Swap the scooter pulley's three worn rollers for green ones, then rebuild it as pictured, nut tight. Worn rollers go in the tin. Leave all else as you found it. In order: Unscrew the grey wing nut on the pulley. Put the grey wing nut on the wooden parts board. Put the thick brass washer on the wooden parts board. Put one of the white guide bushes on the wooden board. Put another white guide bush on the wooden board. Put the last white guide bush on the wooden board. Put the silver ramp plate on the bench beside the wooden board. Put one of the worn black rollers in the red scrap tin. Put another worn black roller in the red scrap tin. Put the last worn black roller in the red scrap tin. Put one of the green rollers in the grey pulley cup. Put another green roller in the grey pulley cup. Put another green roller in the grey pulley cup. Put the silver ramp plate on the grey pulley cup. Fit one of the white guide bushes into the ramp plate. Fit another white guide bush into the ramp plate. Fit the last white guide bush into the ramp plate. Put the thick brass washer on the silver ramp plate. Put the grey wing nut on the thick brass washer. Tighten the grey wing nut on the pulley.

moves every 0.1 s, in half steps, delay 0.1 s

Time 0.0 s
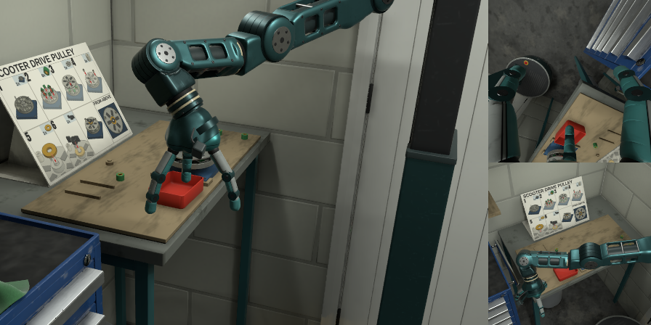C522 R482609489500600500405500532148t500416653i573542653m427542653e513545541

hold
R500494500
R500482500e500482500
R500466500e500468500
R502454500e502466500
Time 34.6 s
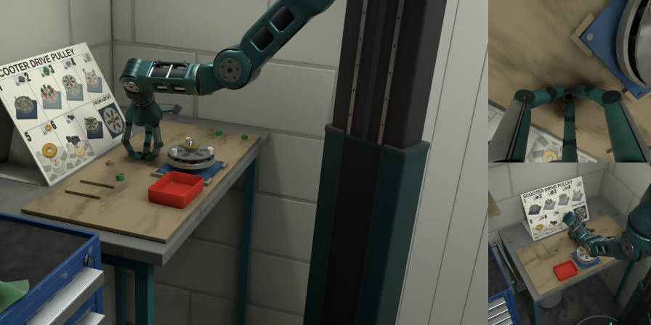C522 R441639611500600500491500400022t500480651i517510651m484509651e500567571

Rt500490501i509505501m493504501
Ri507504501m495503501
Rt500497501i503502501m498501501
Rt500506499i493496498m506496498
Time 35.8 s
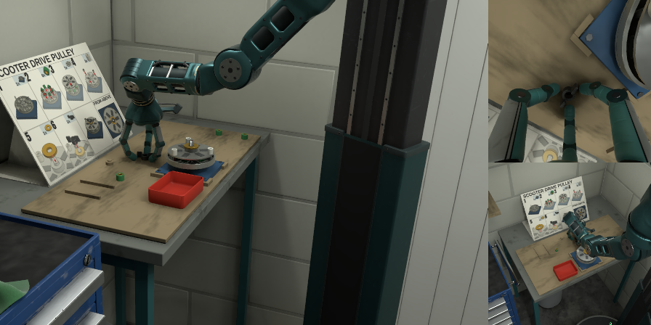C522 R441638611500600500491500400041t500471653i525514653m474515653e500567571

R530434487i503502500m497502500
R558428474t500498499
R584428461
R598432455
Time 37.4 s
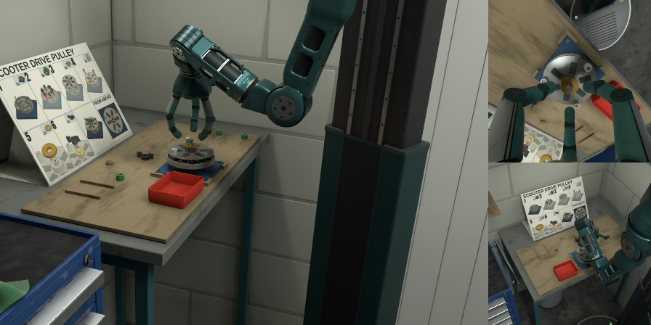C522 R473615596500600500491500400051t500466653i529517653m471517653e529583559

R500532500
R502536499
R502530499
R500522498
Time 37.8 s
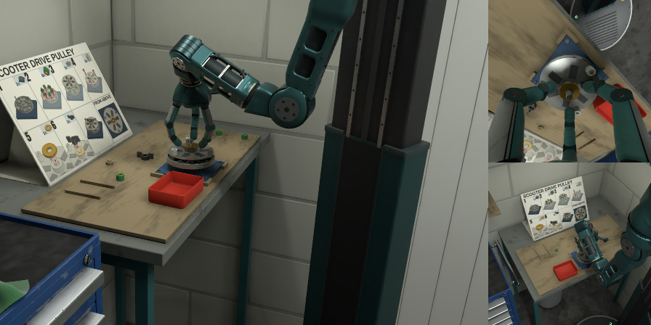C522 R473621596500600500491500400051t500466653i529517653m471517653e531584559

R500516500
R500508500
hold
hold
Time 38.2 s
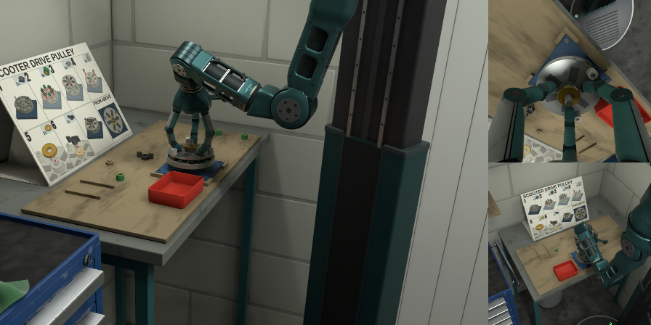C522 R473624596500600500491500400051t500466653i529517653m471517653e532584558

R500500500t500506500i494497500m506497500
Rt500512500i490494500m510494500
Rt500503499i495497498m504497498
Rt500507497i490494496m510494496
Rt500500499i497498500m501499500
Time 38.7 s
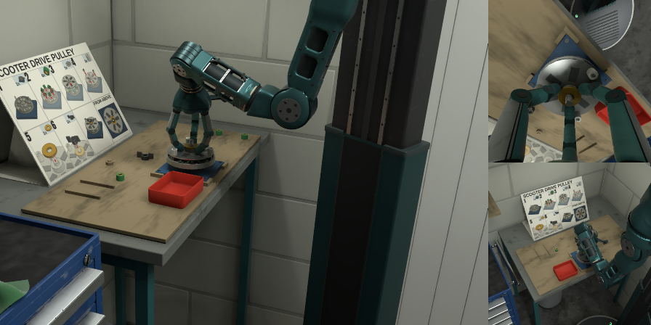C522 R473624596500600500491500400035t500473652i522513652m477513652e532584558

Rt500505499i495497499m505497499
Rt500509498i490494496m510494496
Rt500512496i487492493m514492493
hold
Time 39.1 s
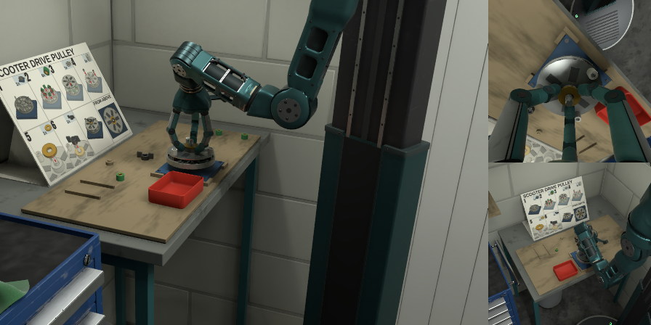C522 R473624596500600500491500400032t500475652i520512652m479512652e532584558

Ri486492493
hold
Rm513493494
Rt500511496m514492494
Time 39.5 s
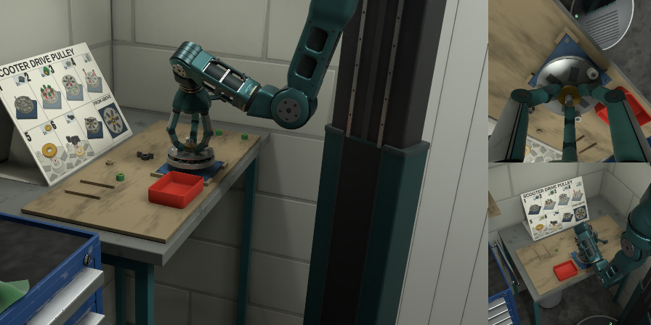C522 R473624596500600500491500400031t500476652i520512652m479512651e532584558

R500496500i485492493
R500492500
R500484500
R500476500
R500470500
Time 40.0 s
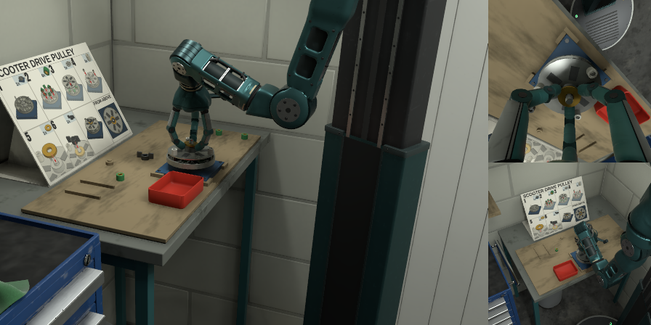C522 R473623596500600500491500400031t500476652i520512652m480512651e531584559

R500464500
R483468502500494500500
R452478502500482500500
R417496504500468500500t500507497i491495496m508495496
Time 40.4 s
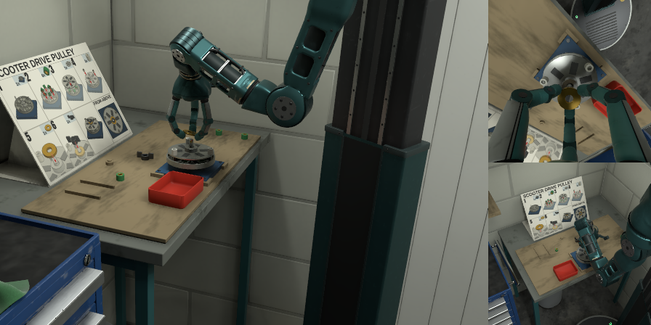C522 R472616597500600500493500400017t500481650i514508649m486508649e528583559

R389512507500458500500t500502500i500500501m501500501
R376522508500454500500t500492505i512507507m489506507
R372528507500452500500t500491505m489506506
R400524504500460502500
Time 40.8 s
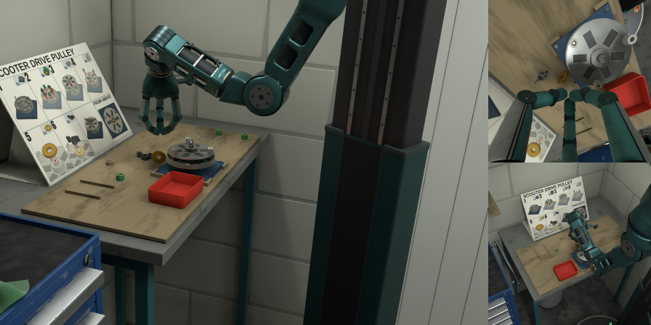C522 R450617598501600500522500402008t500485649i509505648m490506648e514578563

R451512500
R490502499
hold
hold
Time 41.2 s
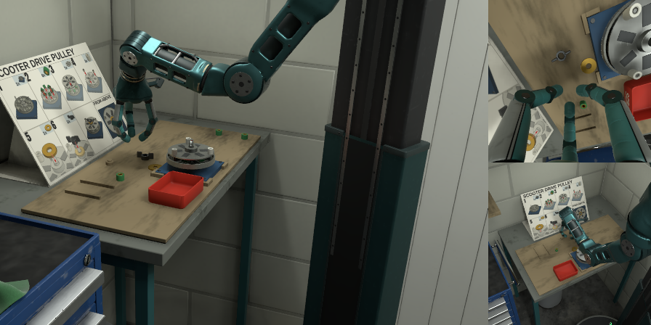C522 R436620598501600500538500408026t500478653i518511652m482511652e506573565

hold
hold
R504520499500492500500t500496500i503502500m497502500
R511540497500486500500t500491500i508505500m492505500
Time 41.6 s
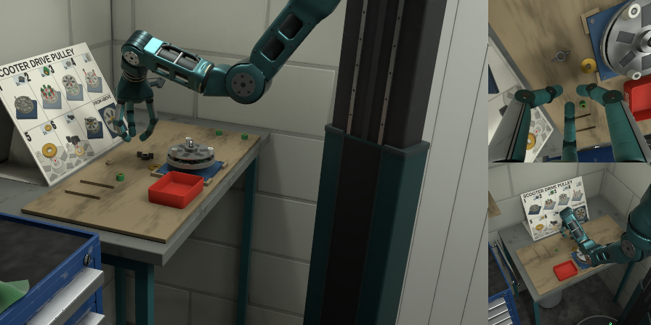C522 R437620598500600500538500408026t500478653i518511653m482511652e506573564

R516544496500484500500t500486500i513507500m488507500
R513536497500486500500t500483500i515509500m485509500
R507520498t500487500i512507500m488507500
hold
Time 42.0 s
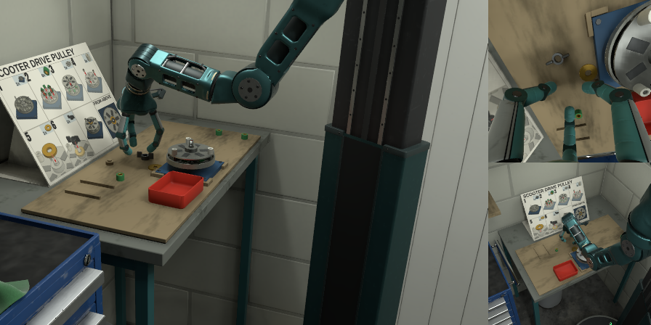C522 R439629598500600500548500412053t500464653i530517653m471517652e511576564

hold
R500500500
hold
hold
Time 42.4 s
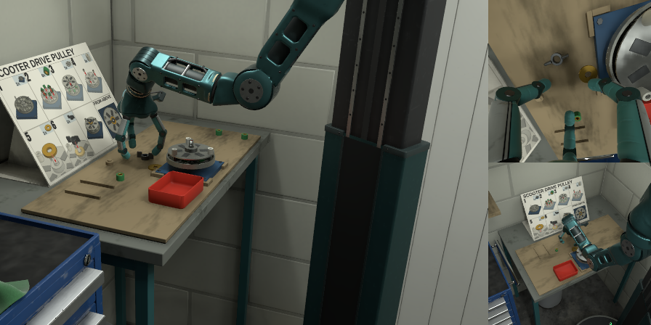C522 R439630597500600500549500413069t500457653i537521653m463521652e511576564

hold
R500512500500498500500
R500526500
R500528500
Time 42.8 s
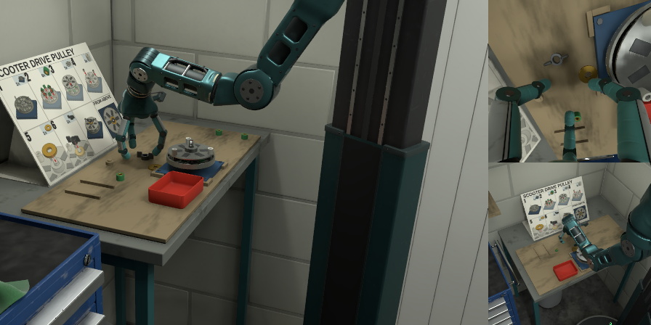C522 R439630597500600500549500413069t500457653i537521653m463521652e511576564

R500524500
R500522500
R500520498
R500516500
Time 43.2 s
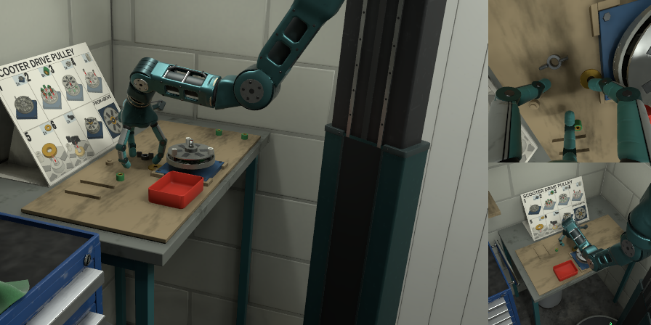C522 R439636597500600500549500413069t500457653i537521653m463521652e511576564

R500512500
hold
R500502500
R494502499
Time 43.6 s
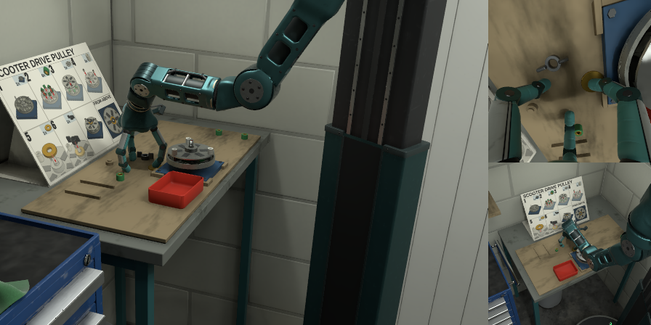C522 R439639597500600500549500413069t500457653i537521652m463521652e511576564

R486502498m499500500
R480502497
R480502497
R480502497
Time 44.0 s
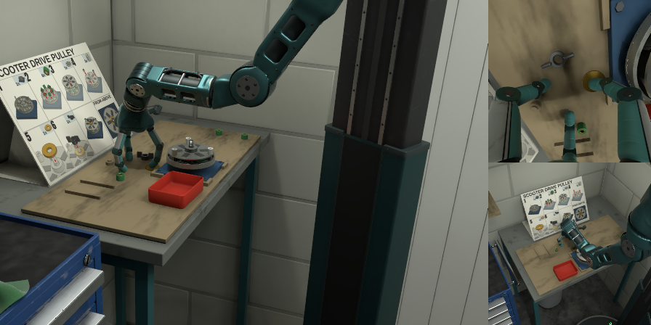C522 R437639597501600500549500413070t500457653i538522652m463521652e509575564

R482502498
R483502496m499501501
R482502498
R482502498
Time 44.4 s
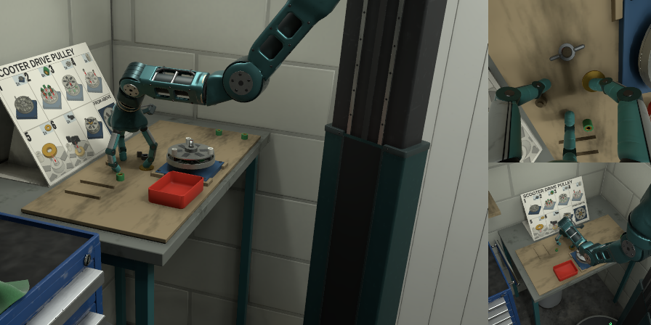C522 R433639596501600500549500413070t500457653i538522652m463521652e505572564

R482502498
R482502498
R484502498
R490502499m498501501
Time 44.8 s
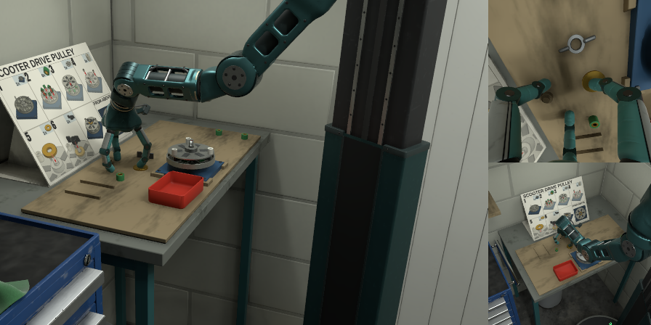C522 R429639596500600500549500413069t500457653i538522653m463521653e501570565

R496500499
R498490500m497502501
R502480500t500503500i497498500m502499500
R525468500500498500500t500505500i496497500m505497499
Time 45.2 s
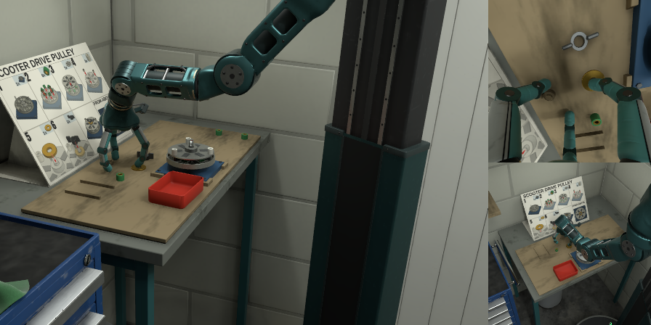C522 R428637596500600500549500413070t500457653i537522653m462522653e500569565

R548466500500494500500t500506500i496497500
R553474501500492500500t500506500i495497500m505497500
R545482501500494500500t500505500i495497500m504497500
R525492500m504498500
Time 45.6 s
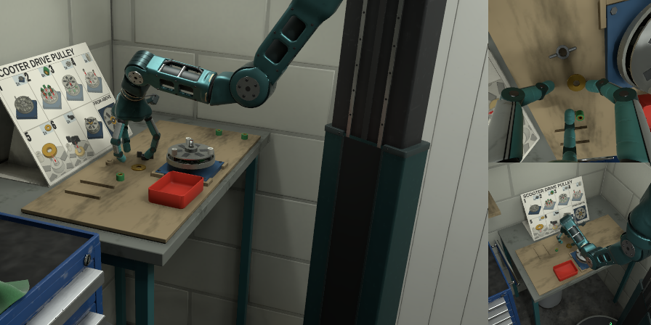C522 R437631596500600500553500415057t500464653i532519653m468519653e509575564

Rt500505499i495497499m505497499
Rt500501500i499499500m502499500
hold
hold
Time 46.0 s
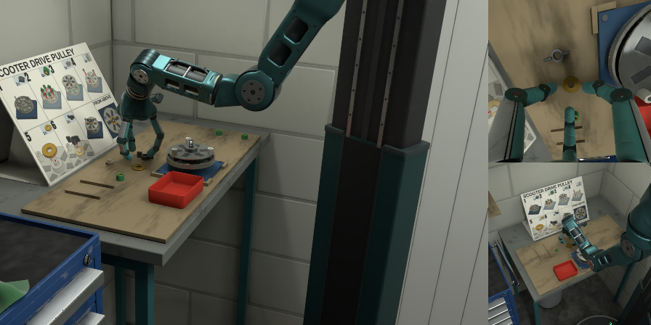C522 R439631596500600500553500415048t500468652i528516652m472516652e512576563

Rt500499500
hold
hold
hold
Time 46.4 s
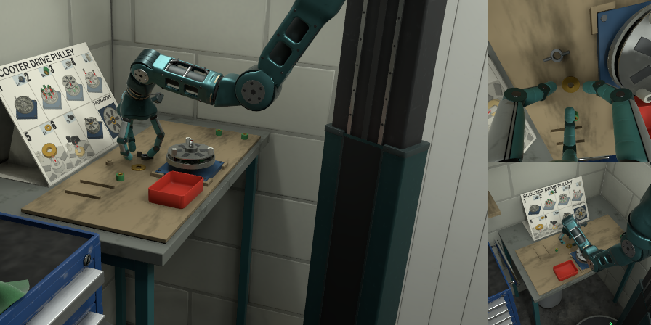C522 R439630596500600500553500415050t500467653i529516652m471517653e512576563

R502500500500486500500
R504500499500474500500
R504500499500472500500
R504500499500476500500
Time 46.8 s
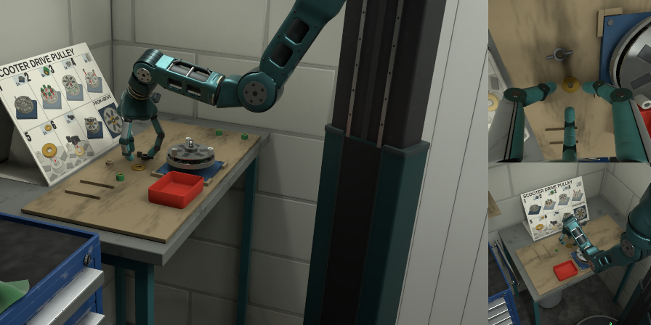C522 R439631596500600500563500423050t500467653i529516652m471517653e513577563

R502500500500486500500
hold
hold
hold
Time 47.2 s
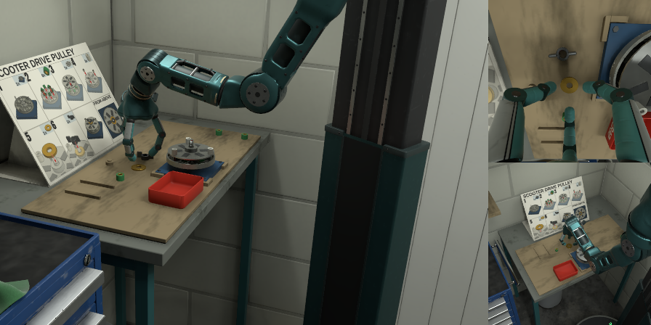C522 R440631596500600500570500428050t500467653i529516652m471517653e515578563

hold
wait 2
R500516498
R500530498
R500534500
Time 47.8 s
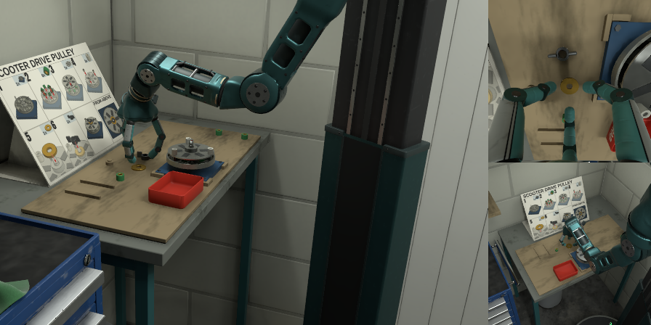C522 R440633596500600500570500428050t500467653i529516652m471517653e515578563

R500528500
R500522500
R500516500
R500508500
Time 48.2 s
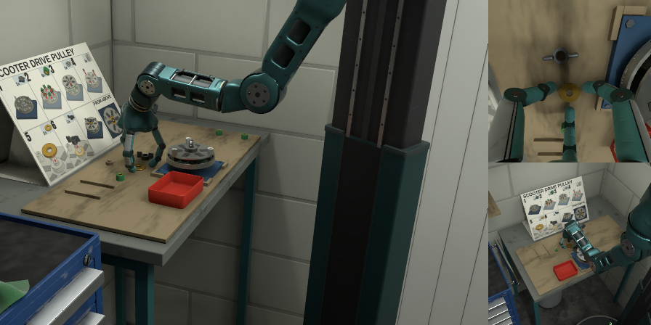C522 R440639596500600500570500428050t500467653i529516652m471517652e515578563

hold
hold
Rt500503500i498499500m502499500
Rt500508500i493496500m507496500
Rt500504500i498499500m502499500
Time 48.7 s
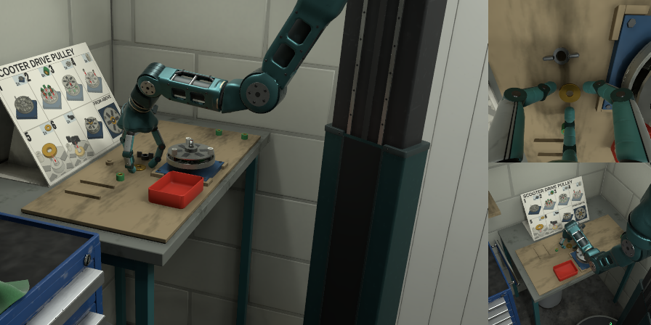C522 R440639596500600500570500428049t500467652i529517652m471516652e515578563

Rt500504498i494496498m506496498
Rt500507497i490494496m510494496
Rt500509497i488493496m512493496
hold
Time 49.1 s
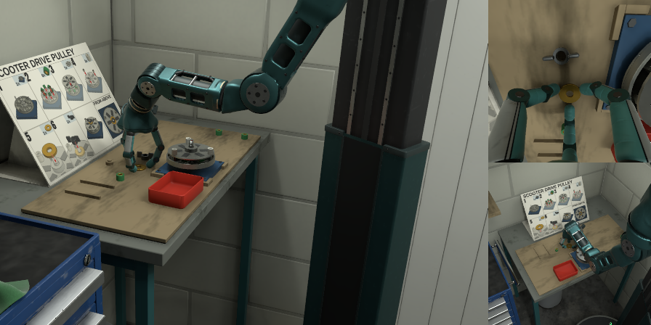C522 R440639596500600500570500428034t500474651i522513651m478513651e515578563

Rt500501500i498499500m501499500
Rt500500501i498499500m502499500
Ri497498499m503498499
Rt500501500i495497499m504498499
Rt500502499i494497498m505497498
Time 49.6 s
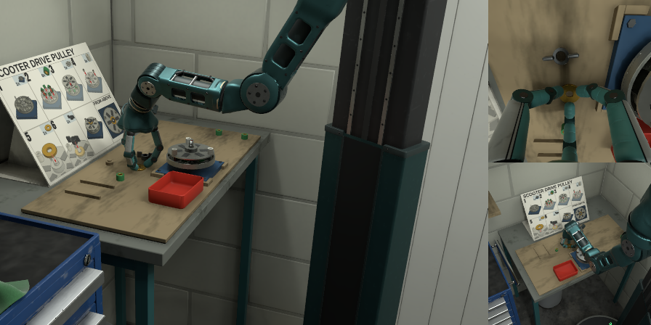C522 R440639596500600500570500428023t500481649i518510650m483510650e515578563

Rt500503499i493496497m506496497
Rt500503499i492496497m507496497
Rt500503499i491495496m508495496
Rt500504498i490494495m510495495
Rt500505498m511494495
Rt500506498i488493494m512493494
hold
R500498500
R498490500t500506497
R481470503
R459450506
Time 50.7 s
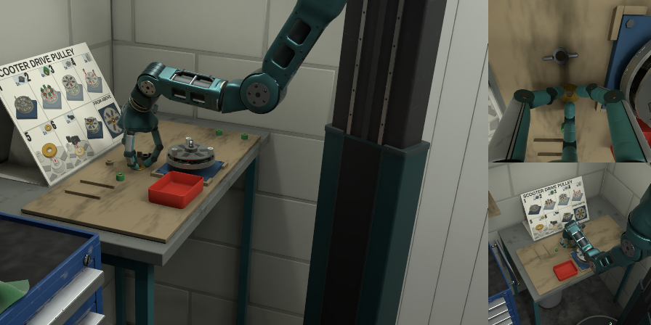C522 R440638596500600500570500428023t500481650i518510650m483510650e515578563

R433440512
R418442514
R429454513
R450470508
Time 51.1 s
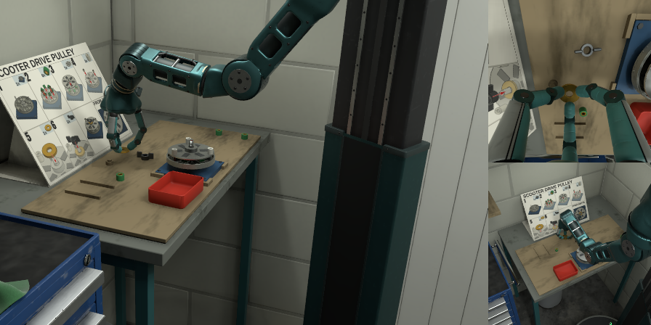C522 R427626598500600500570500428023t500481650i518510650m483510650e502570567

R476486504
hold
hold
hold
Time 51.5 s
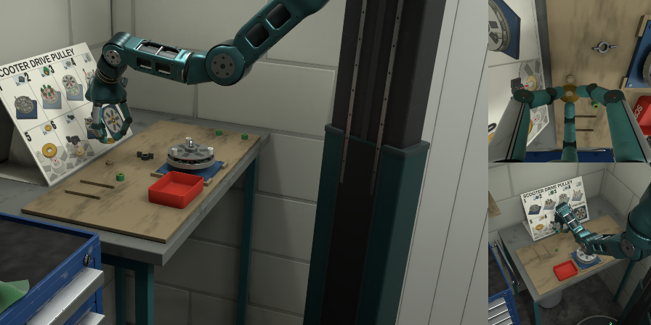C522 R420623599501600500570499428023t500481650i518510650m483510650e495565568

hold
hold
hold
hold
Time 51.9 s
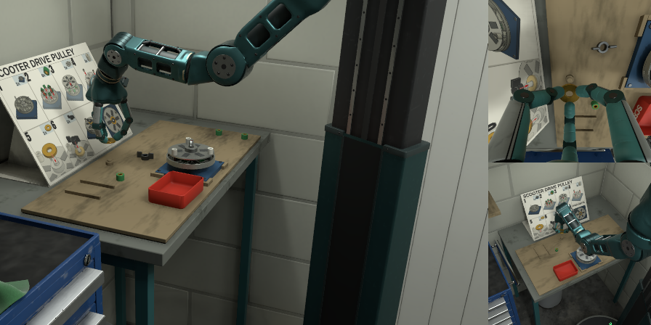C522 R420623599500600500570500428023t500481650i518510650m483510650e496565568

hold
R501506502
R503514505
R501526504
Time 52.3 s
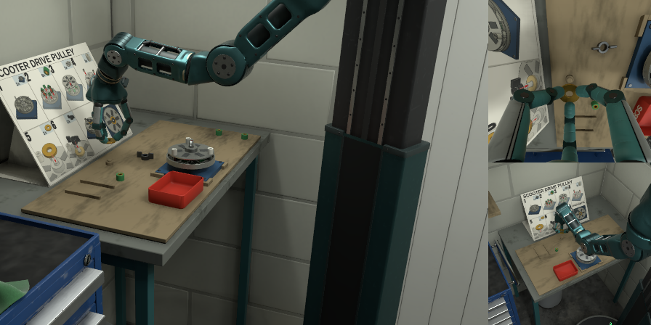C522 R420623599500600500570500428023t500481650i518510650m483510650e496565568

R502540500
R500544500
R500542498
R500530500
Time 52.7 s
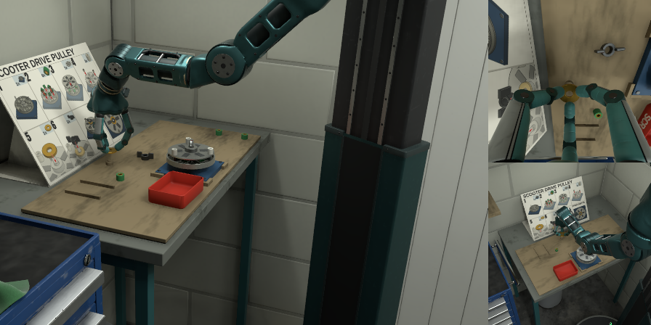C522 R420631600501600500570499428023t500481650i518510650m483510650e495564569

R500518500
R500510500
R500508500
hold
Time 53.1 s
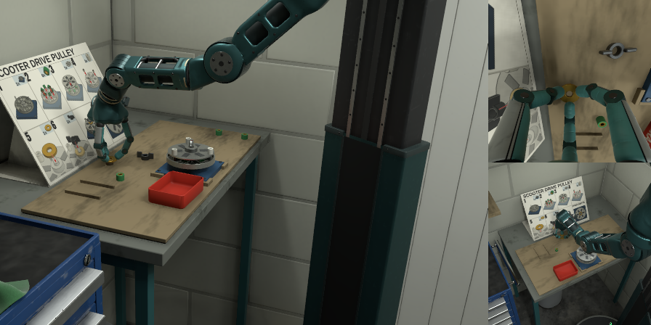C522 R420636600500600500570500428023t500481650i518510650m483510650e494563569

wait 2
Rt500504498i490494495m510494495
Rt500497500i498499498m502499498
Rt500489502i507504501m492504501
Rt500487503i510506502m489506502
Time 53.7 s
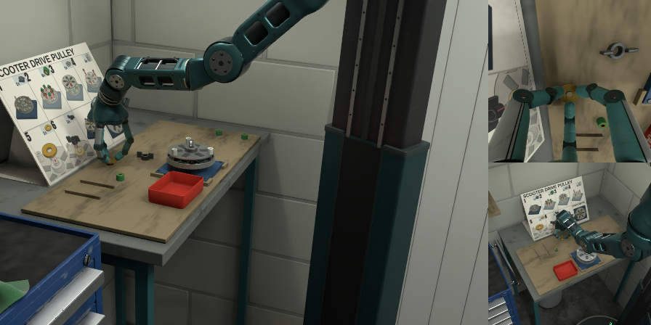C522 R420636600500600500570500428023t500480649i518510650m483510650e494563569

Ri511506503m489507503
Rt500495501m494504502
Ri502501501
hold
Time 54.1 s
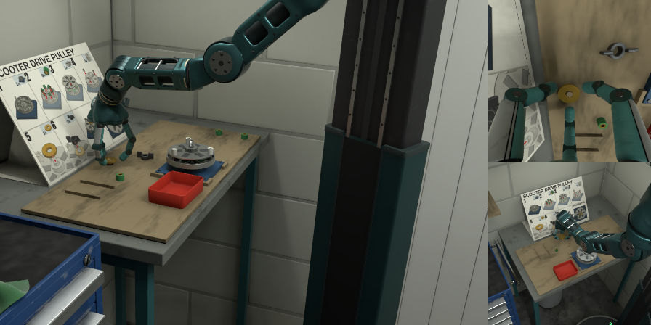C522 R420636600500600500570500428048t500468652i528516653m472516653e494563569

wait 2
R500488500
R504472499t500502500i497498500m503498500
R524462494t500508500i495497500m508496500
R549458486t500511500i495497500m509495500
